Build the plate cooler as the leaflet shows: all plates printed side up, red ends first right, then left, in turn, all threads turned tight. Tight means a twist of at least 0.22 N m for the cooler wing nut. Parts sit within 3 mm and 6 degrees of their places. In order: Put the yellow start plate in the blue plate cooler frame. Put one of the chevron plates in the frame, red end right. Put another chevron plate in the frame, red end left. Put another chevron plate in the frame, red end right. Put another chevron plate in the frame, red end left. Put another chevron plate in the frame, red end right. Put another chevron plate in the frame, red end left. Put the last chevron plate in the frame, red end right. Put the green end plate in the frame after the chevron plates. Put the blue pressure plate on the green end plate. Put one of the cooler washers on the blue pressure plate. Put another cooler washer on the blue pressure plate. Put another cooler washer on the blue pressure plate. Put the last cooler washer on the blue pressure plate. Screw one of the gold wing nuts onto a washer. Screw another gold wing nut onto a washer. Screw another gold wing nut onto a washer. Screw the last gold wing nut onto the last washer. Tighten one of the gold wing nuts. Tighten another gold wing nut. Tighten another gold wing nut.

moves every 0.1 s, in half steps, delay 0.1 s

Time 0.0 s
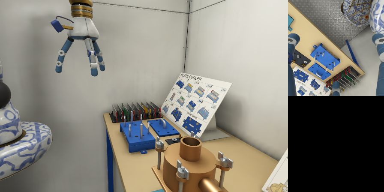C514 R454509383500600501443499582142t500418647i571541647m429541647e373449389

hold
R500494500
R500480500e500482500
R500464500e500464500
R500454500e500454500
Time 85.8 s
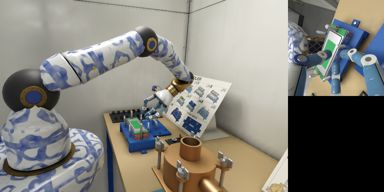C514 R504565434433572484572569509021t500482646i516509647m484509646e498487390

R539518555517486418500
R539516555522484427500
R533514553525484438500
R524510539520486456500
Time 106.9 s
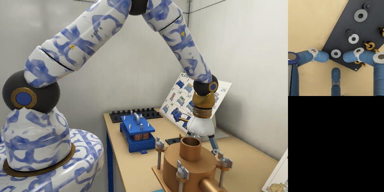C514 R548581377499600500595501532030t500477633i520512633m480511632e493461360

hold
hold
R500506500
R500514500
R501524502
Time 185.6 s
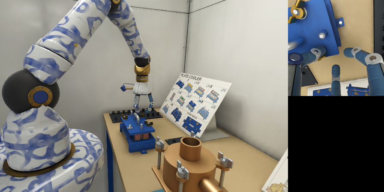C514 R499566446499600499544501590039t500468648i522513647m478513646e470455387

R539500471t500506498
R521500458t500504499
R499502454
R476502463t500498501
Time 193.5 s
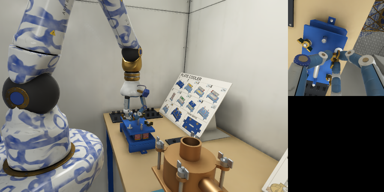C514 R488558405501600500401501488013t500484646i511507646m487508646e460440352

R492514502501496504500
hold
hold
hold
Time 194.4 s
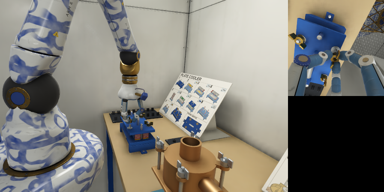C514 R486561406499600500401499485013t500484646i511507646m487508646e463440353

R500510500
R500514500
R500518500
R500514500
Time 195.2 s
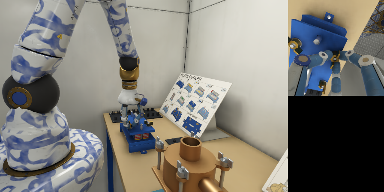C514 R486566406500600500401500485013t500484646i511507646m487508646e466442355

hold
Rt501504499i497499499m504496498
Rt500501499i499500499m501499499
R500498500t500499500i501500500m499500500
Rt500499500i501501500m499501500
Rt500498500i502501500m498501500
Rt500497500i502501500m498501500
Rt500494500i506504500m494503500
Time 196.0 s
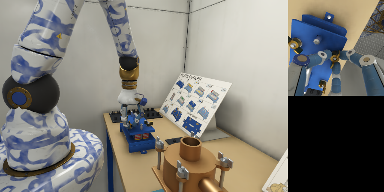C514 R486565406500600500401500485018t500482646i513508646m486509646e466442355

Rt500493500i508505500m493504500
Ri508504501m494503500
hold
hold
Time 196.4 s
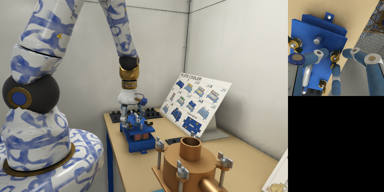C514 R486565406500600500401500485033t500475646i521512646m479512646e466442355

R492498500i501501500
R483496499498500501500m499500500
R483496484
R487498471
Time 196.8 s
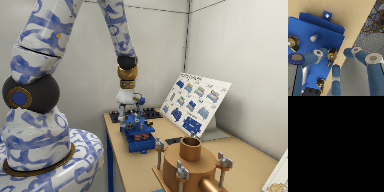C514 R484565405500600500401500485035t500474646i522513646m478513646e465441355

R478500469
R464500484
R460500506
R466500525t500504499
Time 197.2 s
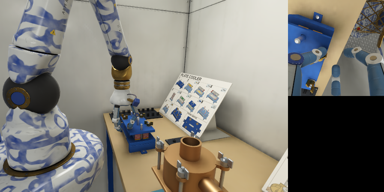C514 R479565401500600500401500485038t500471647i522513646m478513646e459439353

R484500538t500505499
R503500545t500504499
R524502537
R538502522
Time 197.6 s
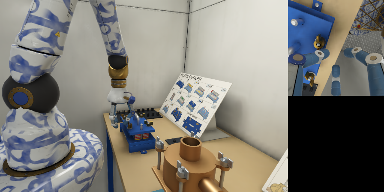C514 R476565408500600499401500485033t500478645i522513646m478513646e461440356

R543500497t500496501
R537500476t500495502
R518502463t500494502
R499502456t500495502
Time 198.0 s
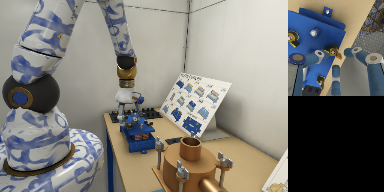C514 R484565407500600500401500485034t500476646i522513646m478513646e466442356

R478500463t500497501
R463500475
R458500500
R462500520t500504499
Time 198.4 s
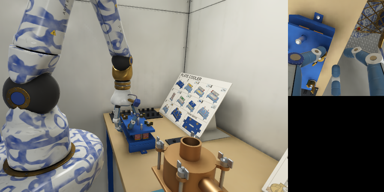C514 R479565400500600500401500485039t500469648i522513646m478513646e460439353

R479500535t500506498
R498500549t500506498
R521502542
R537502525
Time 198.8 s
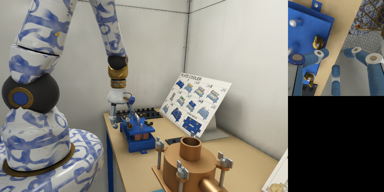C514 R476565407500600499401500485034t500477645i522513646m477513646e461440356

R542500502
R538500482t500496502
R523500464t500495502
R503502455t500495502
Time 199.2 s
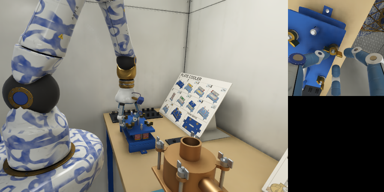C514 R484565407500600500401499485034t500477646i522513646m477513646e466442356

R480502460t500496501
R465500475
R459500496t500501499
R461500516t500504499
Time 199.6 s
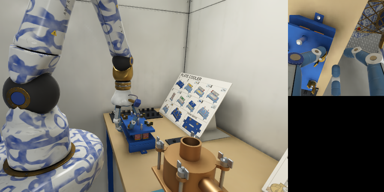C514 R480565401500600500401500485039t500469648i522513646m478513646e460440353

R476500532t500506498
R495500547t500506499
R517500543t500504499
R533502528
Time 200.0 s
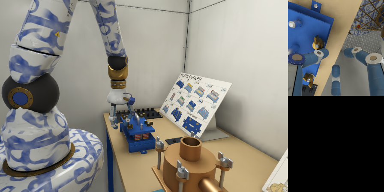C514 R476565407500600499401500485034t500476646i522513646m477513646e461440356

R542502506t500498501
R540500486t500496501
R526500467t500494502
R506502457t500494502
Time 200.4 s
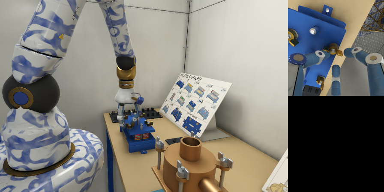C514 R484565408500600500401499485033t500477645i522513646m477513646e466442356

R485502458t500495502
R468500470
R460500491t500501500
R460500512t500504499
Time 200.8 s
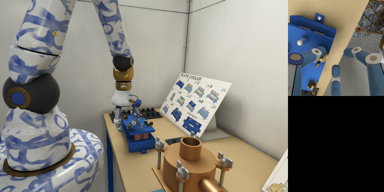C514 R480566401500600500401500485039t500469648i522513646m477513646e461440353

R474500531t500506498
R488500543t500506498
R496500535
hold
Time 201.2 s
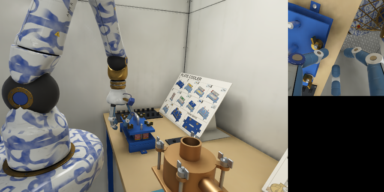C514 R475566406500600499401500485034t500476646i522513646m477513646e461440356

hold
hold
R501490502t500502501i496498500m504498500
R501480502
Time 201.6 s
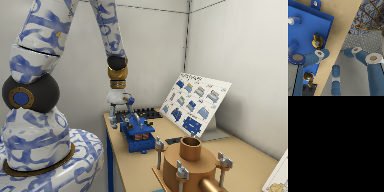C514 R475566407500600499401500485034t500477646i522513646m478513646e462440357

R503472497502500499500
R511472495503502497500t500505498i493496497m507496497
R527480494506516492500t500501500i499499500m501500500
R543492496507532489500m500500501
